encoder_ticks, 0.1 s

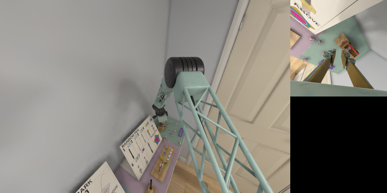R joints -39 54 89 -45 26 -51, 848 526 116, 42 -6 -91, 72 64 29, 26. Torso joints 163. Base. Camera 56 260 863, 75 49 -45, 54 -84 0
1606,2666,3062,1539,2342,1466,26,163,0,0,2048

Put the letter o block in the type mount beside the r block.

1595,2651,3124,1365,2323,1494,26,163,0,0,2048
